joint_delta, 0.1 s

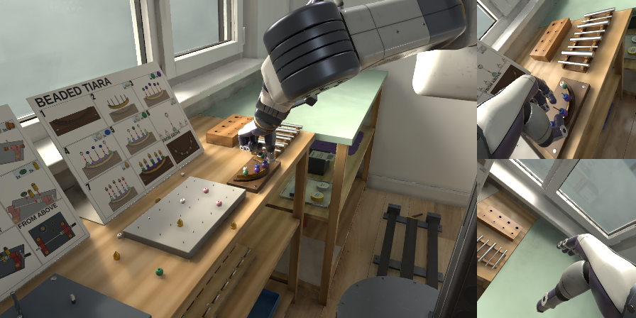R joints 118 78 -92 134 -99 84 -123, 431 -281 356, 0 0 -100, 100 0 0, 96, tips 15 -12 123, 21 106 124, 4 106 125, -13 107 122, -28 104 102. L joints 82 62 -115 121 44 -32 46, 445 177 56, -5 -7 -100, -80 61 0, 11, tips 18 -29 107, 18 -66 108, 6 -43 74, -10 -41 66, -22 -39 59. Torso joints 706. Base. Camera 113 969 475, 41 -80 -44, -89 -45 -1

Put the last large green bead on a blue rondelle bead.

R500500500501499500501500 L576541464519586504433500t500500500i500500500m500500499r500500500l500500500 B500500500
